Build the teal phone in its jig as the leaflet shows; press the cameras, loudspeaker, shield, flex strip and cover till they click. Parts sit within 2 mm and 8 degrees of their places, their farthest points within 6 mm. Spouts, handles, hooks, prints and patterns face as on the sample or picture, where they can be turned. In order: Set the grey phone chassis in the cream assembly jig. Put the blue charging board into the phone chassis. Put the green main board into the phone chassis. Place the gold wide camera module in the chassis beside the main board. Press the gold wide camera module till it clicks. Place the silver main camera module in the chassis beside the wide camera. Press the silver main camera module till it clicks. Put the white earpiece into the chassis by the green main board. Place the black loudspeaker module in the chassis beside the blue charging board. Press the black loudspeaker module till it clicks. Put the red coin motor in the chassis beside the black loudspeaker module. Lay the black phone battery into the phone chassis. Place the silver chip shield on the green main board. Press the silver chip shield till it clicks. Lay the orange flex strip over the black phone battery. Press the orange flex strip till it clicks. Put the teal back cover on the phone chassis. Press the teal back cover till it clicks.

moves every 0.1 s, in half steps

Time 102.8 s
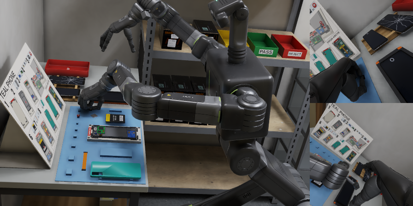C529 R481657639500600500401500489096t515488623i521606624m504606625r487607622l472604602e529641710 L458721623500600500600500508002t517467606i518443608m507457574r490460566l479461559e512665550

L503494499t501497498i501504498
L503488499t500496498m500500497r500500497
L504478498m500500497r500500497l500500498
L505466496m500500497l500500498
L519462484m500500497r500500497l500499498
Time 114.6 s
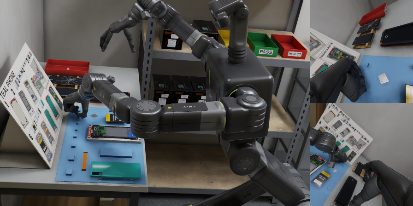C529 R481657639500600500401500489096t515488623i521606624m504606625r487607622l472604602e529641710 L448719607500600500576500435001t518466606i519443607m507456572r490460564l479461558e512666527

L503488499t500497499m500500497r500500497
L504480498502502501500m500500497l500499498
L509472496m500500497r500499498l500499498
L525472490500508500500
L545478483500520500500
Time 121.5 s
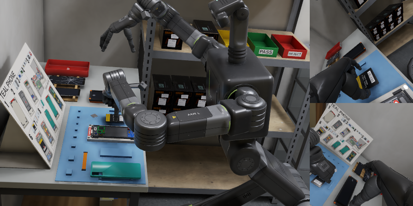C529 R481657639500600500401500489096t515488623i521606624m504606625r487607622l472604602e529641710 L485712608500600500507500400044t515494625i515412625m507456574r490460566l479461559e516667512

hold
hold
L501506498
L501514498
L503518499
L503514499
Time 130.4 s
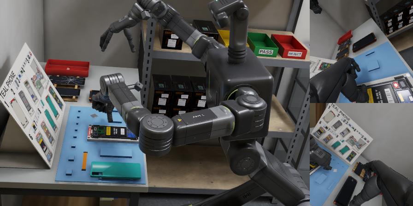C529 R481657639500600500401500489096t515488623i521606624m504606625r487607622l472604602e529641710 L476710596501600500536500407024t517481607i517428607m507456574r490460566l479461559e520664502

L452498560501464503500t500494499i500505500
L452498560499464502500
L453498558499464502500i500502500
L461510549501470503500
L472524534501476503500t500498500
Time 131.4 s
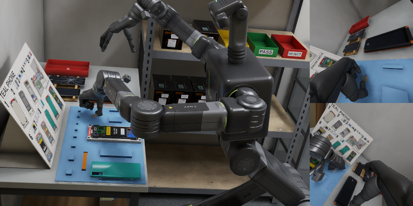C529 R481657639500600500401500489096t515488623i521606624m504606625r487607622l472604602e529641710 L463717612500600500565500424013t517474606i518434607m506456574r490460566l479461560e513664523

hold
hold
L501508498
L501516498
L504518498
L503514499
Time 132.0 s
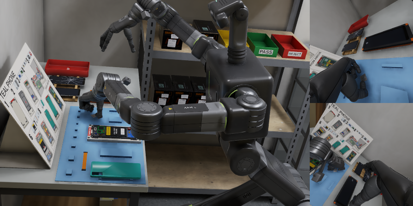C529 R481657639500600500401500489096t515488623i521606624m504606625r487607622l472604602e529641710 L463720612500600500565500424015t517474606i518432608m506456574r490460566l479461560e513666523

L501510498
L501506498
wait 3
Li499500500
hold
hold
Lt501495500i501505500
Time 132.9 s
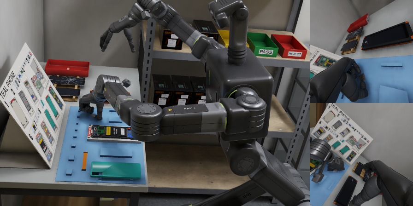C529 R481657639500600500401500489096t515488623i521606624m504606625r487607622l472604602e529641710 L463722612500600500565500424014t517474606i517433608m506456574r490460566l479461560e513667523

hold
Li501505500
Lt500498500i500505500
Lt500501500i499500500
Lt500501499i500502499m501500499r500500499l500500499
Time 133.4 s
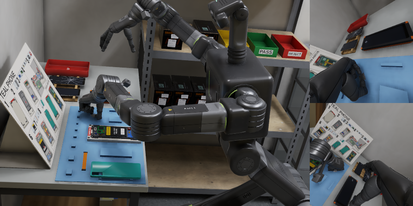C529 R481657639500600500401500489096t515488623i521606624m504606625r487607622l472604602e529641710 L463722612500600500565500424008t518470607i518437608m506456574r490460566l479461560e513667523

Lt500499498i501503498m501500497r500500497l500500497
Lt500497499i501505499m500500497l501500497
Lm500500497r500500497
Lm500500497r500500497l501499498
L503496499m500500497r500500497l500500498
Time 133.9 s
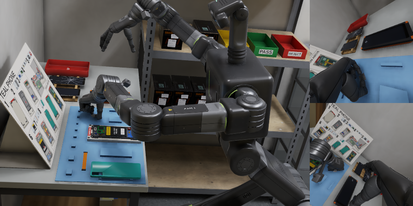C529 R482657639500600500401500489096t515488623i521606624m504606625r487607622l472604602e529641710 L463722612500600500565500424008t518470607i518438608m506456569r490460562l479460556e513667523

L503490499m500500497r500500497l500500498
L504478498
L502466497m500500497r500499498l500499498
L506462487502506501500
L511468474502518501500
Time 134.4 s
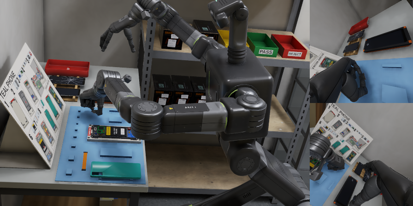C529 R481657639500600500401500489096t515488623i521606624m504606625r487607622l472604602e529641710 L463715611500600500563501422008t518470607i518438608m506456565r490459559l479460553e513664522

L515480460500526500500r499499499
L518490450500532500500
L522498445500536500500e516508454
L522498445500538500500e517508457
L523498444500538500500
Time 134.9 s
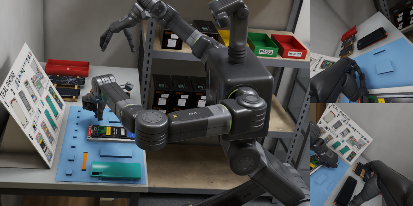C529 R482657639500600500401500489096t515488623i521606624m504606625r487607622l472604602e529640710 L468714598499600500537501407008t518470607i518438608m506456565r490459558l478460553e516665510

L523500444500538500500
L521498447500536500500
L518498450500532500500
L517504461498526499500
L511506474498518499500
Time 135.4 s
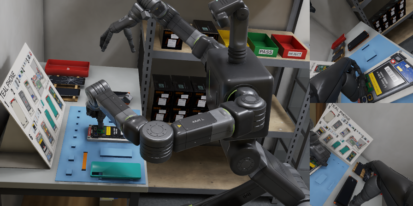C529 R481657639500600500401500489096t515488623i521606624m504606625r487607622l472604602e529641710 L472714587499600500512500401008t518470607i518438608m506456565r490459558l478460553e520670502

L507508485
hold
hold
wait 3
L503500499
L503504499
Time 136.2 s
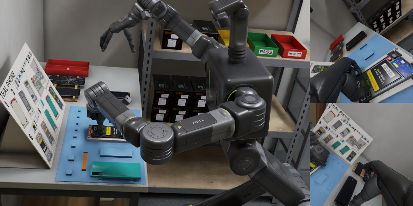C529 R481657639500600500401500489096t515488623i521606624m504606625r487607622l472604602e529641710 L473716585500600500508500400008t518470607i518438608m506456565r490459558l478460553e521670501

L503506499
hold
hold
hold
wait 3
Lt500499499i500502499
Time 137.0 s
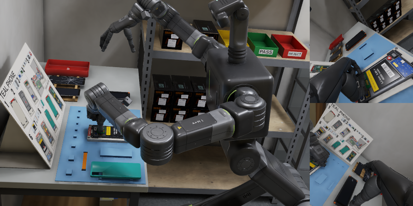C529 R481657639500600500401500489096t515488623i521606624m504606625r487607622l472604602e529641710 L473717585500600500508500400008t518470607i518438608m506456565r490459558l478460553e521671501

Lt500501500i500501500
Li500499500
Lt500502500i500498500
Lt500502500i500496500m500500501r500500501l500500501
Lt500501500m500500505r500502503l500501503
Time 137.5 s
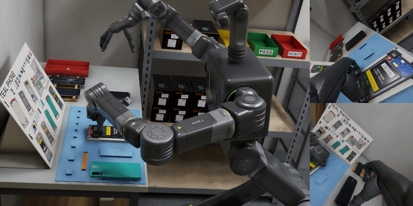C529 R481657639500600500401500489096t515488623i521606624m504606625r487607622l472604602e529641710 L473717585500600500508500400012t518472607i518435609m506456566r490459559l478460553e521671501

Lm500500506l500501504
Li500500499m500500506r500502503l501501504
L501496498m500500504r500500502l501500503
L501492498m500500503r500500502
L501490498r500500502l500500502
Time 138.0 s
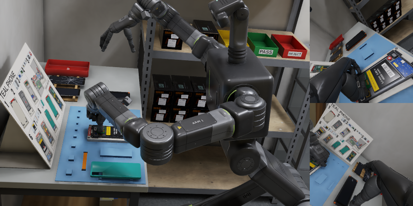C529 R481657639500600500401500489096t515488623i521606624m504606625r487607622l472604602e529641710 L473716585500600500508500400012t518472607i518434608m506457574r490461563l479461558e521671501

Lr500500502
hold
Lr500499501
Lr500499501
hold
Lr500500501
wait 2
Lt500495499i500505500
L503498499
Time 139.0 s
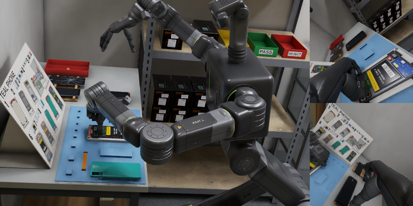C529 R481657639500600500401500489096t515488623i521606624m504606625r487607622l472604602e529641710 L473716585500600500508500400008t518470606i518437608m506456574r490460566l478461560e521671501

Li500505500
Lt500498500i501505500
L503500499i501505500
Lt500498500i501505500
Lt500497500i500505500
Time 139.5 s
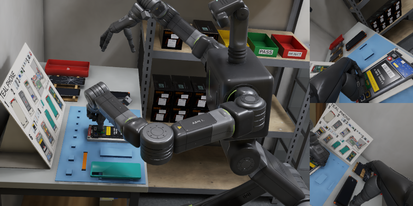C529 R481657639500600500401500489096t515488623i521606624m504606625r487607622l472604602e529641710 L473716585500600500508500400001t518466606i519445608m506456574r490460566l478461560e521671501

L500500500t500496500i500505500
L500504500500496500500
L503510499500494500500t499497500
L504514498500492500500t500497500
L502516497500492500500t500497500
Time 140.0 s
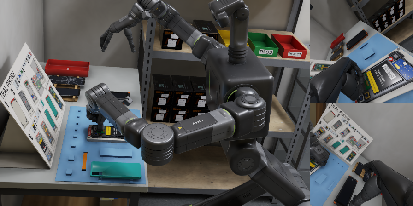C529 R482657639500600500401500489096t515488623i521606624m504606625r487607622l472604602e529641710 L473717586500600500512500401000t517462606i519448607m506456574r490460566l478461560e521671501

L502516497t500496500
hold
hold
L502500497t501506501i499490501e499492497
L503488495t500511501i498485501
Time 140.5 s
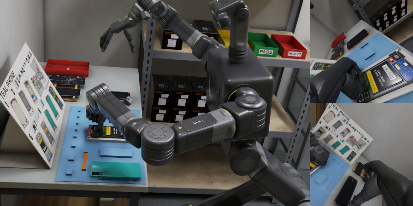C529 R481658639500600500401500489096t515488623i521606624m504606625r487607622l472604602e529641710 L473717586500600500514500401000t518462606i519444607m506456574r490460566l478461560e521671501

L501482494500496500500t500513501i498484501
L502480489500490500500t500506500i499494500
L499486483500480500500t501500500i500501500
L497492477502472501500t500498500i500504500
L494496471502466501500t500498500
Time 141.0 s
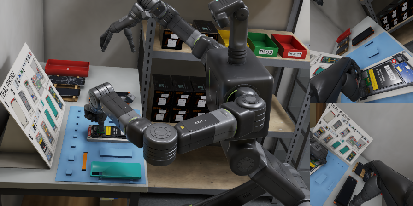C529 R482657639500600500401500489096t515488623i521606624m504606625r487607622l472604602e529641710 L472714582500600501529501404009t518470606i518436608m506456574r490460566l478461560e523668497

L495498466500464500500
L495498466500462500500i500501500
L494498468500462500500e516482474
L494498468500462500500
L494498468500462500500
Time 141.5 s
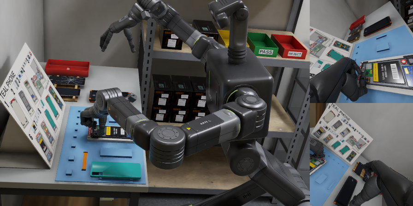C529 R481657639500600500401500489096t515488623i521606624m504606625r487607622l472604602e529641710 L470714574500600500560500420007t518469606i518437608m506456574r490460566l478461560e527665490

L494498468500462500500
L495498469500464500500
L495498466500462500500
L495498466500462500500
L494498468500462500500
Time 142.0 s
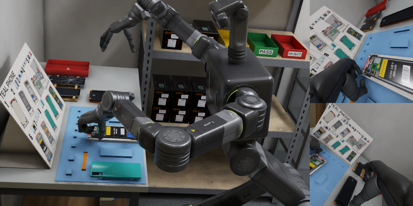C529 R481657639500600500401500489096t515488623i521606624m504606625r487607622l472604602e529641710 L468714565500600501583501444007t518469606i518437608m506456574r490460566l478461560e531664485

L494498468499462502500
L494498471500462500500
L495498469500462500500e504492498
L495500469498464499500
L494498468498464499500
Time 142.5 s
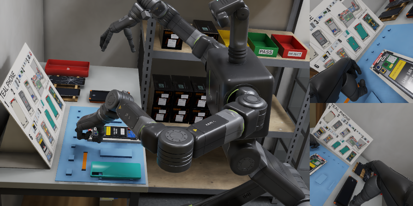C529 R482657639500600500401500489096t515488623i521606624m504606625r487607622l472604602e529640710 L466714557500600500597500474007t518469606i518437608m506456574r490460566l478461560e532662484

L494500468500462500500
L494498468500462500500
L496500472500466500500
L496502476500470500500
L499510483500478500500
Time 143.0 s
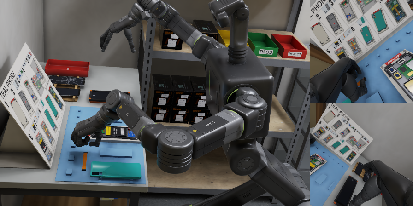C529 R481657639500600500401500489096t515488623i521606624m504606625r487607622l472604602e529641710 L464715550500600501600500505007t518469606i518437608m506456574r490460566l478461560e532663484

L499516490499488502500
L501512494
L501504498
hold
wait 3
L503506499
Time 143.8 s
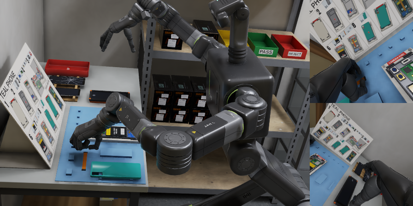C529 R481657639500600500401500489096t515488623i521606624m504606625r487607622l472604602e529641710 L464717549499600500600501508007t518469606i518437608m506456574r490460566l478461560e532665484

L501514498
L501516498
L501512498500500500500e497500501
L502508501
L502506501
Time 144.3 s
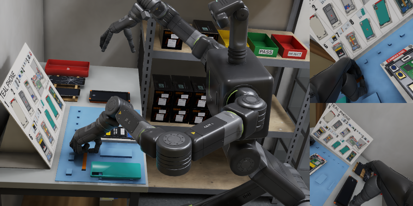C529 R481657639500600500401500489096t515488623i521606624m504606625r487607622l472604602e529641710 L464721549500600500600500508007t518469606i518437608m506456574r490460566l478461560e532666484

hold
hold
hold
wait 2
Lt500496500i501505500
hold
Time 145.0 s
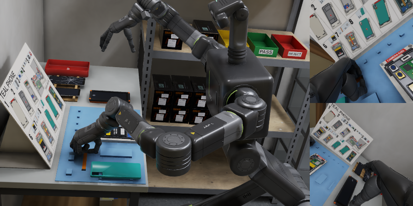C529 R481657639500600500401500489096t515488623i521606624m504606625r487607622l472604602e529641710 L464721550500600500600500508004t518467607i518439608m506456574r490460566l478461560e532666484

Li501505500
Lt500498500i501505500
Lt500502499i500502499
Lt500499498i500503498m500500498r500499498l501500498
L503496499m500500497r500500497
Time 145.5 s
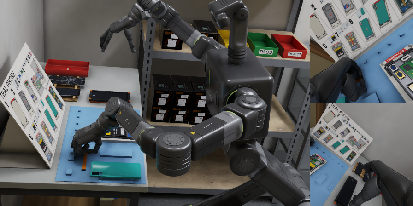C529 R481657639500600500401500489096t515488623i521606624m504606625r487607622l472604602e529641710 L464721549500600500600500508002t518467606i519442608m506456573r490460565l479461559e532666484

L503490499t500496498i500503498m500500497r500500497l501500497
L501478498m500500497r500500497
L501466498i501504498m500500497r500500497l500500498
L505460503500506500500t500497499m500500497r500500497l500500498
L514460511500514500500
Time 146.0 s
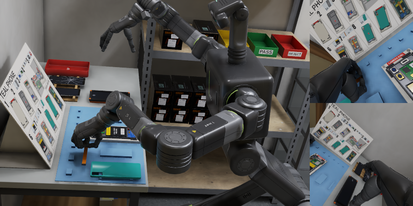C529 R481657639500600500401500489096t515488623i521606624m504606625r487607622l472604602e529641710 L464715550500600500600500505002t518466606i519442608m507456568r490460560l479461555e532664484

L522470518500524500500m500500497r500499498l500499498
L527486521500532500500
L529496525500536500500
L531498526499538502500m500499499r500499499l500499499e511494490
L531498526499538502500
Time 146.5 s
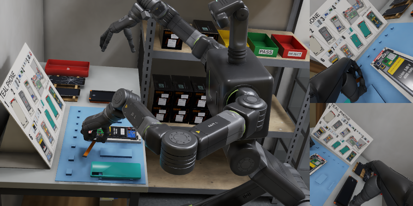C529 R481657638500600500401500489096t515488623i521606624m504606625r487607622l472604602e529641710 L471712556499600499597501475002t518467607i519442608m507456565r490459558l478459553e534662481

L531498526499538502500
L530500528500536500500
L530498528500536500500
L531496526500536500500
L531498526500538500500
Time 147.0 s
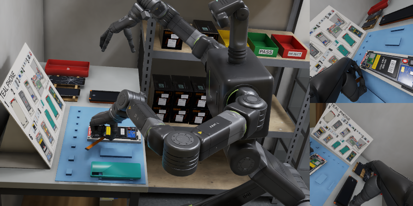C529 R481657639500600500401500489096t515488623i521606624m504606625r487607622l472604602e529641710 L479712563498600499584501445002t518467607i519442608m507455565r490458558l478459553e536662480

L531498526500538500500
L531498526500538500500
L531498526500538500500e496494502
L530498528500538500500
L530498528499536502500
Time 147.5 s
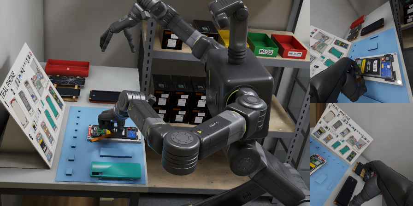C529 R481657639500600500401500489096t515488623i521606624m504606625r487607622l472604602e529641710 L486712570498600499560501420002t518467607i519442608m507455565r490458558l478459553e535661480

L531498526499536502500
L531498526500538500500
L531498526500538500500
L531498526500536500500
L531498526500538500500
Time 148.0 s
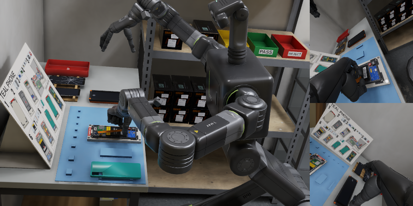C529 R481657639500600500401500489096t515488623i521606624m504606625r487607622l472604602e529641710 L493712576497600499534501406002t518467607i519442608m507455565r490458558l478459553e533663483

L529498525500536500500
L526500523500534500500e485500517
L522502518500526500500e489500514
L516506512500518500500
L510508506
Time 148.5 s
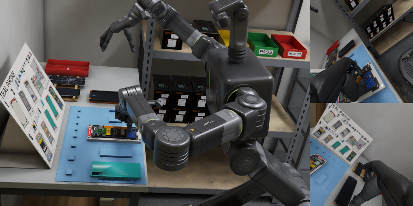C529 R482657639500600500401500489096t515488623i521606624m504606625r487607622l472604602e529641710 L499713582497600500508500400003t518467607i519442608m507455565r490458558l478459553e530663486

L504506500500504500500
hold
hold
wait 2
L503504499500496500500
L503510499498494499500
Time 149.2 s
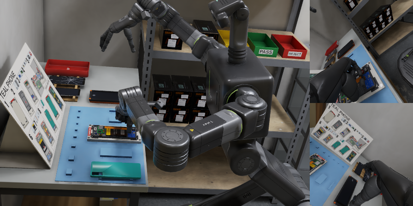C529 R481657639500600500401500489096t515488623i521606624m504606625r487607622l472604602e529641710 L499714582497600500507500400002t518467607i519442608m507455565r490458558l478459553e530664486

L503512499
L503510499
hold
hold
L501498498
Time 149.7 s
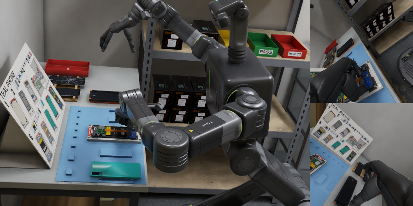C529 R481657639500600500401500489096t515488623i521606624m504606625r487607622l472604602e529641710 L499717582497600499509500400003t518467607i519442608m507455565r490458558l478459553e530665487

hold
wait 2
Lt500498499i500502499
Lt500501500i500501500
Li500499500
Lt500502500i500498500
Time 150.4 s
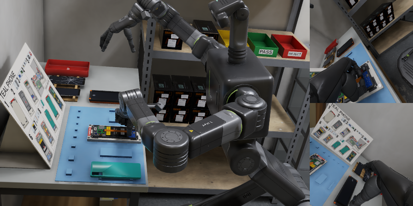C529 R481657639500600500401500489096t515488623i521606624m504606625r487607622l472604602e529641710 L499717582497600499509500400004t517467607i519442608m507455565r490458558l478459553e530665487

Li500496500m500500501r500500501l500500501
Lt500501500m500501505r500500503l500500502
L503496499t500499500m500501507r500500504l501502505
L503492499501500498500t500499500i499499500r500500504
L494490499m500500504
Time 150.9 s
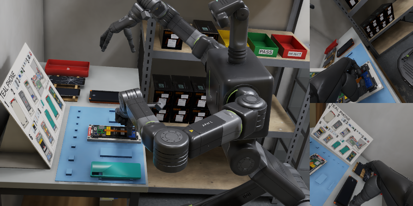C529 R481657639500600500401500489096t515488623i521606624m504606625r487607622l472604602e529641710 L499716582498600500509500400005t517468607i518438608m507456572r490459563l479461558e530665487

L482492499501500498500r500500502l500500502
L469496497501500498500m500500502r500500502
L457498497501500498500
L454498498501500498500r500501501
L462498498
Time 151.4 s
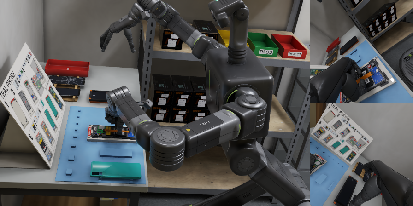C529 R481657639500600500401500489096t515488623i521606624m504606625r487607622l472604602e529641710 L490715582500600500509500400005t518468607i518438608m507457574r490459565l479461559e527666490

L478498498r500501501
L492498498500500500500
hold
hold
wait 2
Lt500495500i501505500
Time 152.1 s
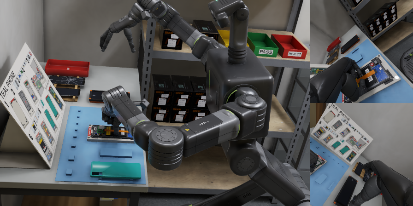C529 R481657639500600500401500489096t515488623i521606624m504606625r487607622l472604602e529641710 L487716582500600500509500400005t518468607i518438608m507457574r490460566l479461559e527667491

hold
Li501505500
Li500505500
Li500505500
Lt500499500i501505500
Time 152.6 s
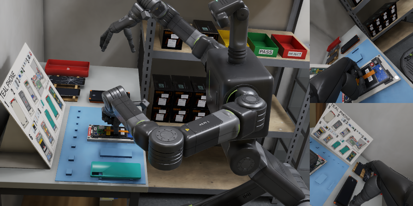C529 R481657639500600500401500489096t515488623i521606624m504606625r487607622l472604602e529641710 L487716582500600500509500400000t518463607i519446608m507457574r490460566l479461559e527667491

Lt500498500
Lt500496500i500502499
Lt500495499
L501500498t500500499i500501499
L500502500t501499498i501503498m500500498r500500498l500500499
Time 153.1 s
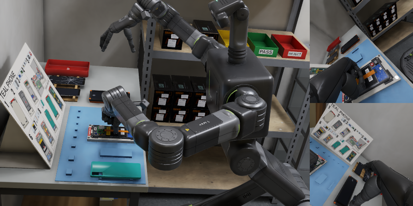C529 R481657639500600500401500489096t515488623i521606624m504606625r487607622l472604602e529641710 L487716582500600500509500400000t517460607i519448608m507456574r490460566l479461559e527667491

L500504500m500500497r500500497l500500498
L503502499t500498499m500500497l500500497
Lm500500497r500500498
L503498499500498500500m500500497r499499498l501499498
L501498498500494500500
